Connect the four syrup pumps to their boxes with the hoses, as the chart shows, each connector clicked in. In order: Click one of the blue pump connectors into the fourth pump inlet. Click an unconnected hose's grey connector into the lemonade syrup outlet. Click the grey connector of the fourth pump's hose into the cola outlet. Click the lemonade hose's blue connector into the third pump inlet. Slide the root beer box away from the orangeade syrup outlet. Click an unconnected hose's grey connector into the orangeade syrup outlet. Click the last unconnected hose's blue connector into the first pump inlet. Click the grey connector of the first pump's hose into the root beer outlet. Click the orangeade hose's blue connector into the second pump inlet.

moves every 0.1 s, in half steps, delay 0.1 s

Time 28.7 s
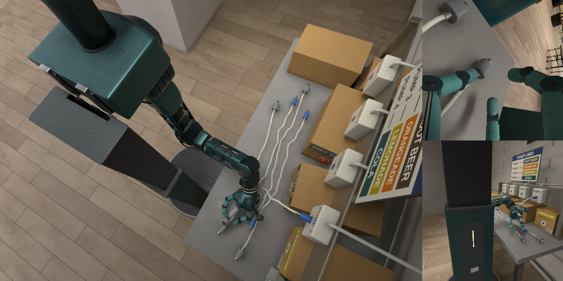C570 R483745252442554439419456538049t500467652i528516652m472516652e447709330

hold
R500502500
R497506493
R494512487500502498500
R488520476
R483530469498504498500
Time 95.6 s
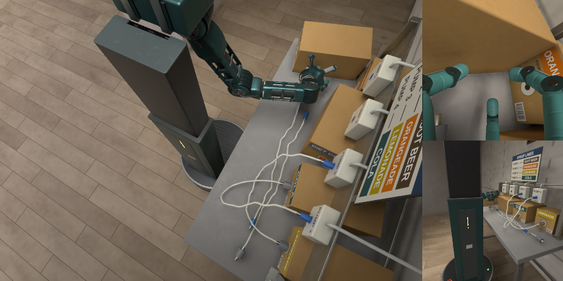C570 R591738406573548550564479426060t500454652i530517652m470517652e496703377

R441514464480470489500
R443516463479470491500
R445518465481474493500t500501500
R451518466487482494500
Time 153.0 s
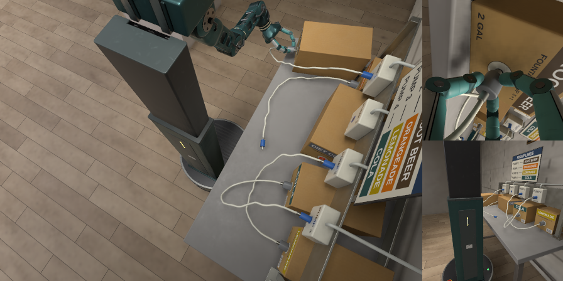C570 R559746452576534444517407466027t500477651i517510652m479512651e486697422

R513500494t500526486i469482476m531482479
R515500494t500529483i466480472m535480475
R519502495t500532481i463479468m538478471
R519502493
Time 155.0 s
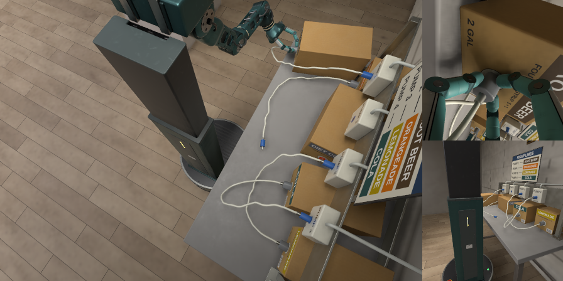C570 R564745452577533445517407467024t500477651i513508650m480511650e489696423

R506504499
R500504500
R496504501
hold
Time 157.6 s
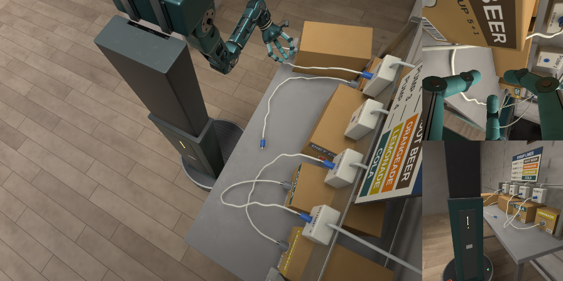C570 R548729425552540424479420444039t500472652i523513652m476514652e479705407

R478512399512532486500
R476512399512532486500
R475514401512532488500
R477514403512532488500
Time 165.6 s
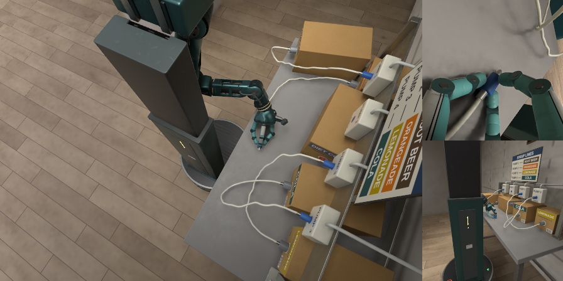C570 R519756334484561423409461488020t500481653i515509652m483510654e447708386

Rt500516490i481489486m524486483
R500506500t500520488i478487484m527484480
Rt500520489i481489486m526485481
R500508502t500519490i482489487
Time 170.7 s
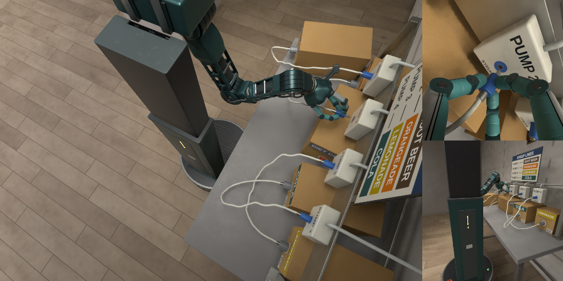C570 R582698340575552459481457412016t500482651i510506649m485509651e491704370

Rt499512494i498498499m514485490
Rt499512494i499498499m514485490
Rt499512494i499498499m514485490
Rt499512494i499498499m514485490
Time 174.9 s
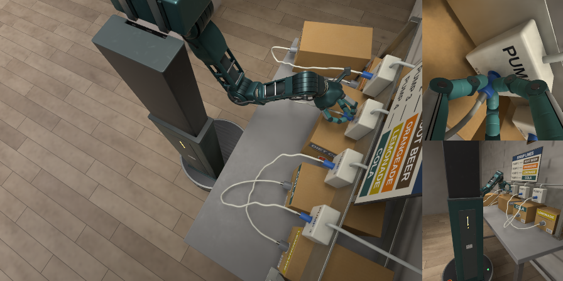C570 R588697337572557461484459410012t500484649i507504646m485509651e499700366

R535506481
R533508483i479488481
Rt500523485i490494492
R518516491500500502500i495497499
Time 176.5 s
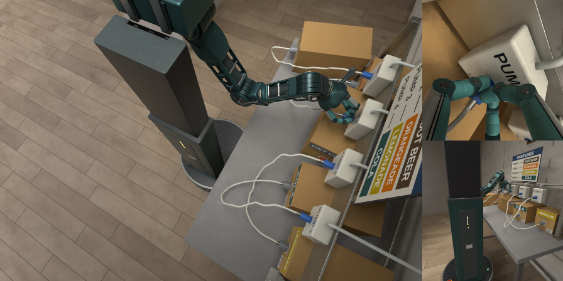C570 R590696336573556460483459411010t500487649i491495634m486508651e501699365

R496512501t500522485i497498499m534480470
R498508502t500514492i505503506m525486482
R498506500t500499500i520511515m506496496
Rt500491504i528516518m495503501
R498506502t500490504i526515514m494504502
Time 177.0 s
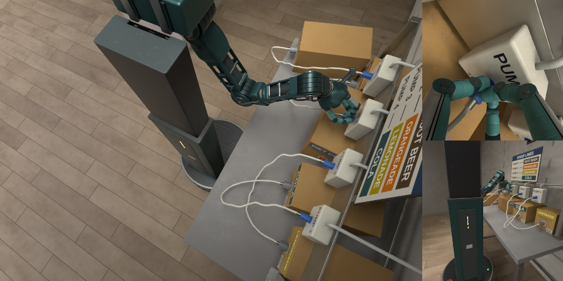C570 R590696336572557461484459410008t500486649i495497639m486508651e501699365

R497504504t500489504i519511508m492505502
R495500503t500492502i518511507m494504502
R491500503t500498500i517510505m498501500
R485506508499500496500t500502500i516509505m501500500
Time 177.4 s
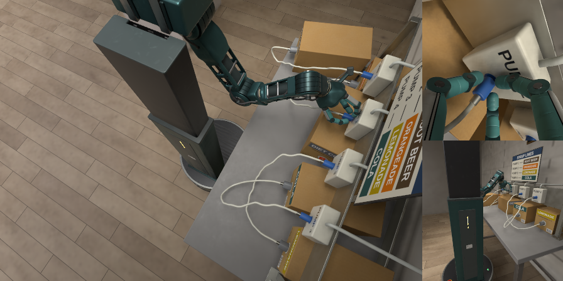C570 R589696337572557461484459410026t500475653i513508650m479512653e500700365

R478510511495500491500t500503499i514508504
R473512514494500489500
R473512514495500491500i501500500
R480510511497500493500i493496498
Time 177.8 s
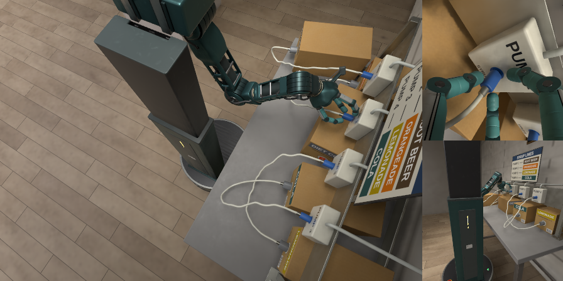C570 R585698339575552459482457411037t500477652i528516655m480512653e493703369

R489506508497500495500i491495498
R495504503
hold
hold
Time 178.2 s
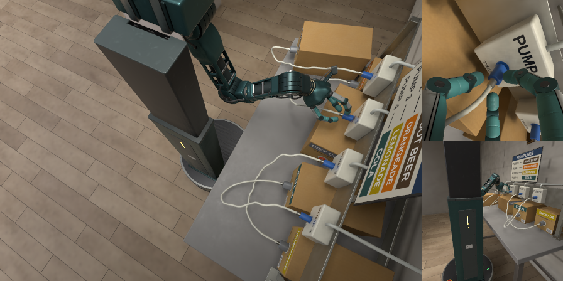C570 R582699340577549458480456413031t500477652i522512653m480512652e488705371

R500498500500500498500t500505500i495497500m504497500
R500496500501502496500
Ri495497500m504497500
R502500500t500505500i495497500m505497500
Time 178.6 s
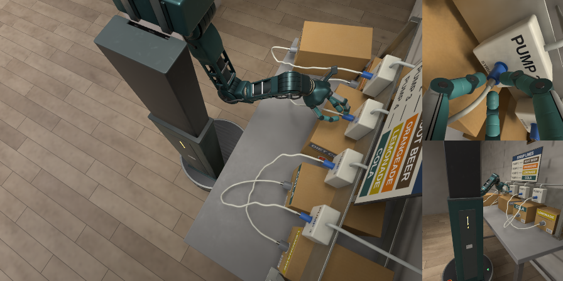C570 R582699340577547458479456413022t500481652i517510653m483510653e488705371

Rt500504498i494496497m506497497
R502500498t500514493i482489489m518490489
Rt500502499i496498498m504498498
R502498498t500509496i488493493m513493493
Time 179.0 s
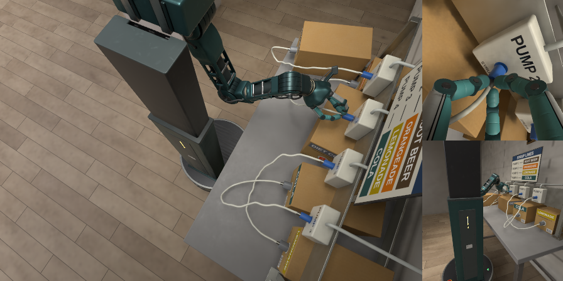C570 R582699340577547458479456413009t500486650i510506650m489507650e488705371

R504498499t500514493i483490489m519489489
R509500495m518489489
R511502494i485491490
R513502492i491495494
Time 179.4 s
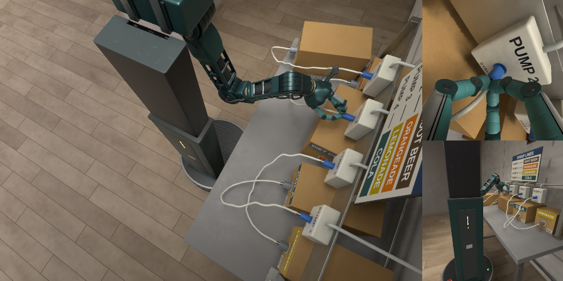C570 R583698340577547458479456413001t500487650i502501646m490506650e489705371

R518502491
R522502489t500512494i493496495m516491490
R524504488t500511495i494497497m515492491
R527504486t500510495i495497497m514492492
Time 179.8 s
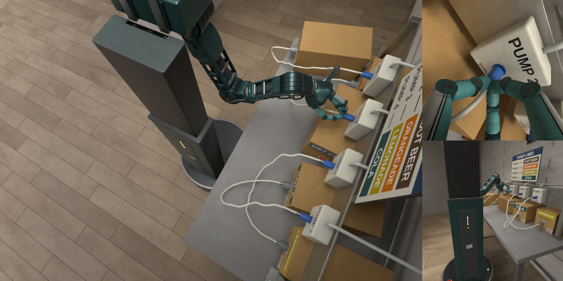C570 R583698339577548458479456412000t500488650i501501646m490506650e490705370

R529504486t500509496
R531504485t500506498i499500500m509495496
R533504483t500502500i504502503m505497499
R537506482t500501500i505503504m503498500
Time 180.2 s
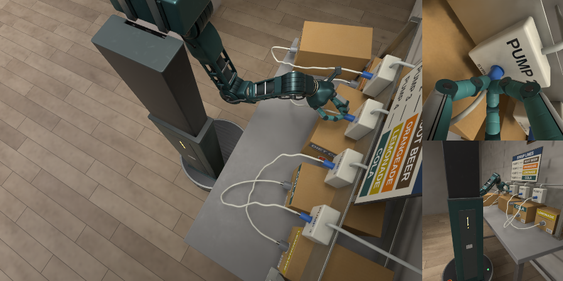C570 R584698339577548458479457412001t500488650i501501646m489506649e491704370

R542506480
R544506479
R513510494500500502500
R513510494500500498500
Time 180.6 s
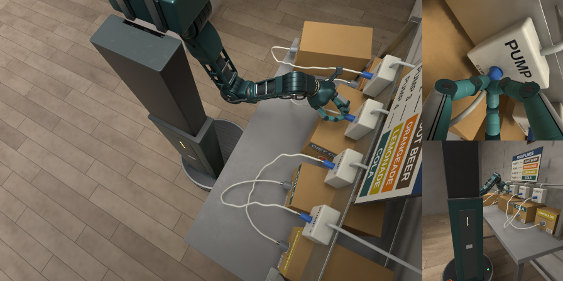C570 R585697339577549458479457412003t500487651i501500646m488507650e493703369

Ri505503503m505497498
hold
hold
hold
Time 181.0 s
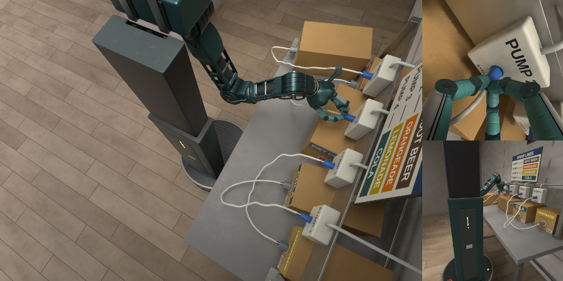C570 R584698339577548458479457412003t500487651i501501646m488507651e491704370

R509506497498498498500
R500506500
R495506503
R493506505
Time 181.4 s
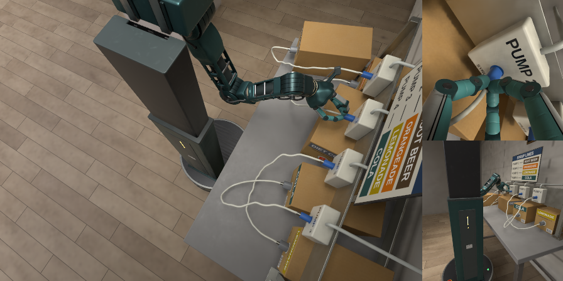C570 R584698339578547458479456413003t500487651i502501646m488507651e490705370

Ri503502502
Rt500504498i500500501m506497497
Rt500505498i498499499m507497497
Rm507497497
Rt500503499m505498498
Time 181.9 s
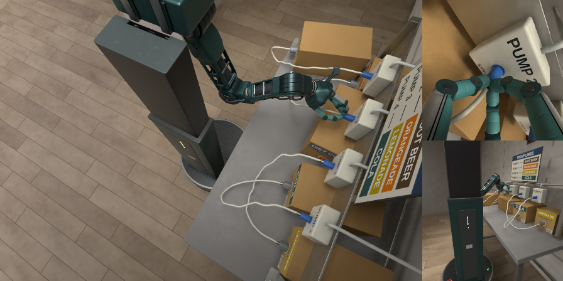C570 R584698339578546458479456413003t500487651i503502648m489506651e489705371

Rt500501500i500499500m502499499
Rt500499500i501501501m499500500
R500504500t500498500i502501501m499501500
Rt500498499i503502500m498501499
R498500502t500497500m498501500
R498496502t500494500i509505501m494503500
R493484503498498498500t500487501i516509503m488507501
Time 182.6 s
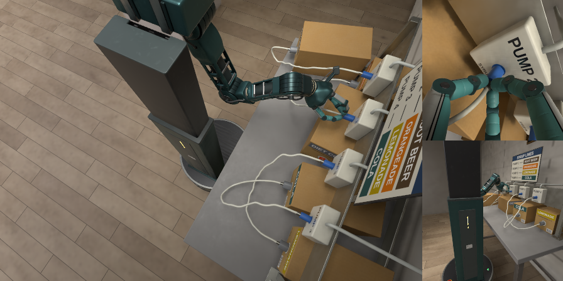C570 R583698339578547458479456412009t500484651i506503648m487508651e489705371

R487472504497496495500t500483501i520512504m485509501
R477460506495492493500t500481501i522513504m483510501
R468450507496488489500i516509502
R458444508496484487500i510506501
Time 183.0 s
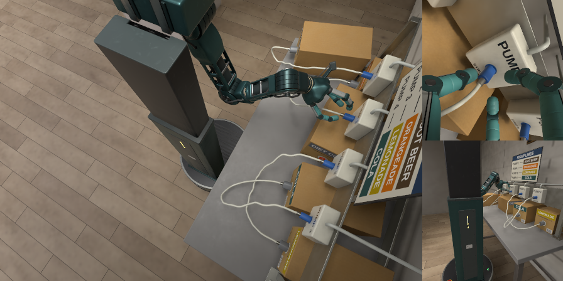C570 R580691341581543460481455413051t500464652i527516652m471517652e489705370

R449446504494484485500t500498500
R439452498494484485500
R436458494494484485500
R441464489494484485500
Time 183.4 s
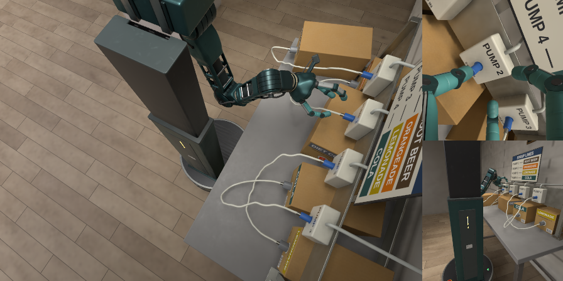C570 R569680342589532469486453413062t500460653i534519652m466520652e484706368

R449474488496486487500
R464484486498490489500
R476490488499494494500
hold
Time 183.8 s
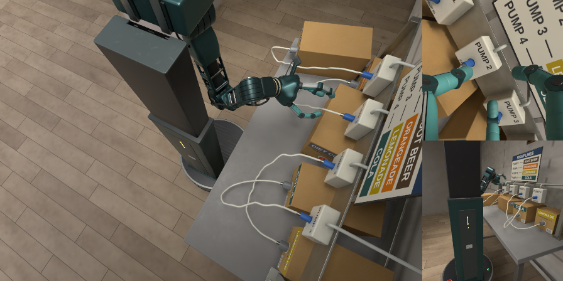C570 R559675339594523477490452413062t500460653i534519652m466520652e479707366

R496498497498500498500
hold
R500500500500500500500
hold
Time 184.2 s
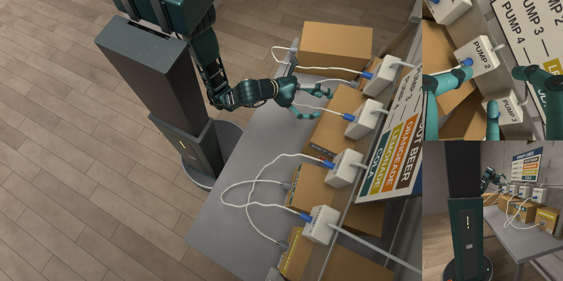C570 R558674339595522477490451413062t500460653i534519652m466520652e478707366

hold
hold
hold
hold
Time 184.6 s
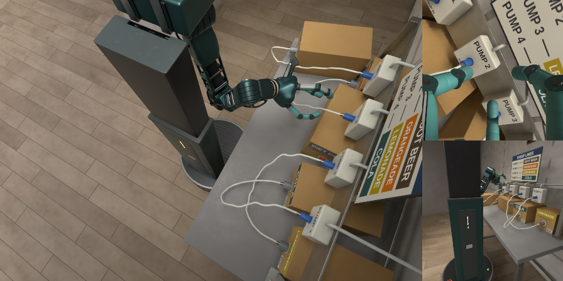C570 R558674339595523477491452413062t500460653i534519652m466520652e478707366

hold
hold
hold
hold
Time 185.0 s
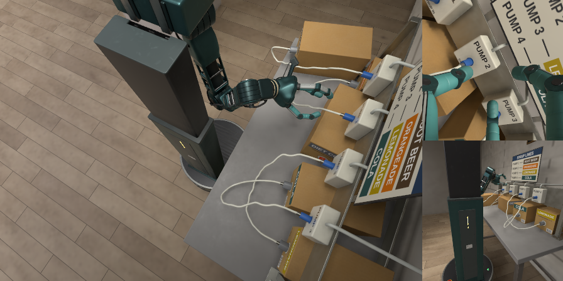C570 R558674339595523477490452413062t500460653i534519652m466520652e478707366

done
